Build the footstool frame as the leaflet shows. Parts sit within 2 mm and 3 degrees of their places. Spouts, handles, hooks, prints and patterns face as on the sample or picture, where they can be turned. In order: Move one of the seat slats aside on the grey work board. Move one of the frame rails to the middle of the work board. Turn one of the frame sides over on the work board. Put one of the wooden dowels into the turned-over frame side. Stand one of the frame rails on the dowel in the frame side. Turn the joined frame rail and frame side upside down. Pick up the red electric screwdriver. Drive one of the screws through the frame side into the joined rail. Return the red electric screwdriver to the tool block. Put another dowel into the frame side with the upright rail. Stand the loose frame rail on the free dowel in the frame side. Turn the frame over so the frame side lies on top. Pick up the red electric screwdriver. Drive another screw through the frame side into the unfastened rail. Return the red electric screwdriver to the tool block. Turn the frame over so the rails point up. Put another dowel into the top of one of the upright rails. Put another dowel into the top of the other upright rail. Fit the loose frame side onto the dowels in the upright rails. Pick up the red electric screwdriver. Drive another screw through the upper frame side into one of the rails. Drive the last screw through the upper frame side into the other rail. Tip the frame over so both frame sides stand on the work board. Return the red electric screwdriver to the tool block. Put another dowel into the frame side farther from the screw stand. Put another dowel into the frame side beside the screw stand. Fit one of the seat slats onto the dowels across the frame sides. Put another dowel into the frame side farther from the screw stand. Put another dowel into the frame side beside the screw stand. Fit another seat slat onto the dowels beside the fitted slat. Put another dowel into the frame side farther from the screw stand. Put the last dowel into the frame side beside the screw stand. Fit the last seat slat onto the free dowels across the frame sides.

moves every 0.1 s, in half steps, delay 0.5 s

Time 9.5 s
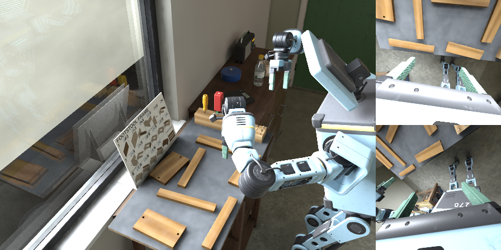C539 R594712574493588453571537559110e655696641 L536740505500600500554500584110e546705431

R474438474442534477500e518510510
R470432485439534474500e516512509
R464430497437536468500e518512510
R458428510435536465500e518512510
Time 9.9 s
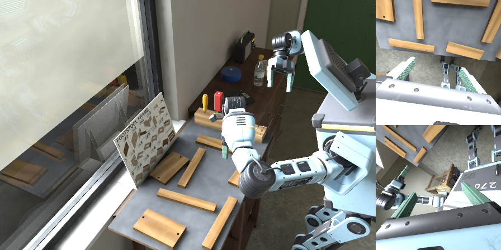C539 R592704563488567427584547529110e657698643 L536740505500600500554500584110e546705431

R452430525432538462500e519514511
R447436540431538459500e520510509
R445438557428538455500e521506507
R441448570426536455500e518512508
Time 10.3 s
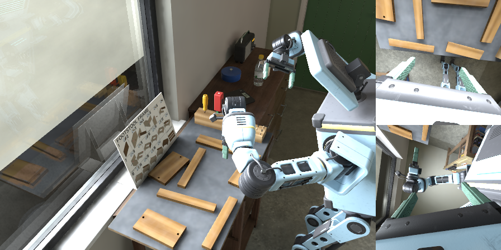C539 R587691557475534409593534488110e661700645 L536740505500600500554500584110e546705431

R440462583423536451500e518510508
R440476594420536448500
R444486602418536447500
R450504609418536449500
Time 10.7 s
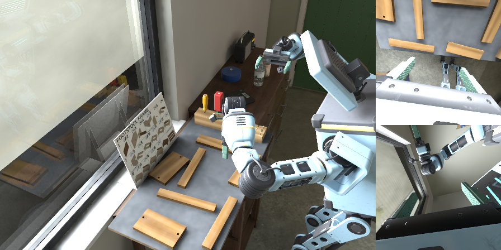C539 R577676562454498411589492455110e665702647 L536740505500600500554500584110e546705431

R458522612416536448500
R464540613414534447500
R474556609413536449500
R487572599417536451500
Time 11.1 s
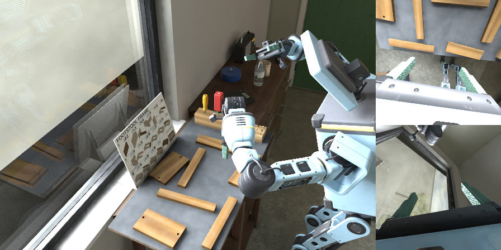C539 R564667579428475435562435456110e669704648 L536740505500600500554500584110e546705431

R501584592418538449500
R513592580421538450500
R526598570425540452500e514498502
R538602558429542454500e517492501
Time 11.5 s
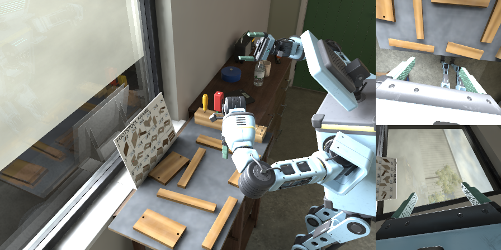C539 R554671603406479473521402500110e674704649 L536740505500600500554500584110e546705431

R548600545435542454500
R559598535439542454500
R568596525446540454500
R574584515451538457500
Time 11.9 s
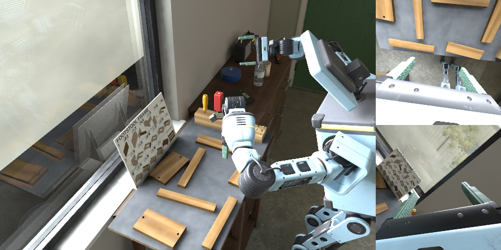C539 R554688623401510504494418557110e677705650 L536740505500600500554500584110e546705431

R579576508456538457500
R580566502462536457500
R582556497466534457500
R581546494471532461500e515492500
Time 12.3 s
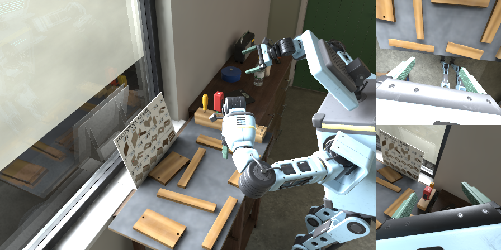C539 R564710634415549519496459591110e680705650 L536740505500600500554500584110e547705431

R578538492475528463500
R574532491480524465500
R569524491484522467500
R561518490485520469500
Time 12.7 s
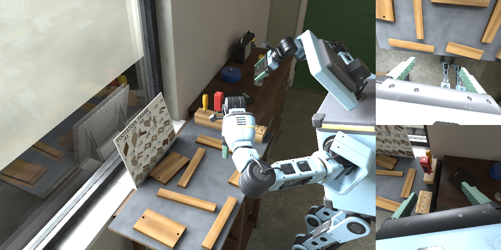C539 R581727636441579517516490598110e683706651 L536740505500600500554500584110e547705431

R556512492488518473500
R550510491491514476500
R543506492491512481500
R535504494492510483500
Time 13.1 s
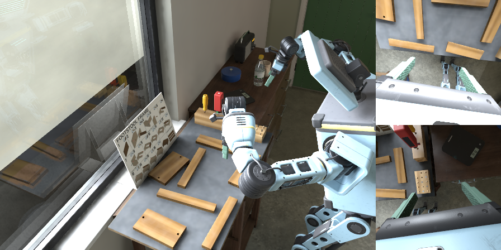C539 R598736634468594510536502593110e686705651 L536740505500600500554500584110e546705431

R528502497495508487500
R519500497498504490500
R512500498498502495500
R505500498499502497500
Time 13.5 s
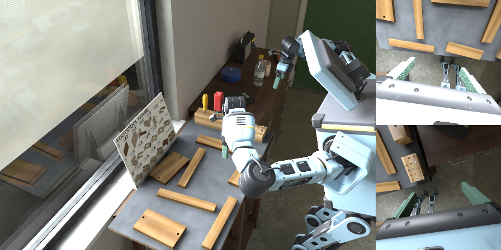C539 R610739632489599504548502588110e688705651 L536740505500600500554500584110e546705431

hold
hold
hold
B501502497
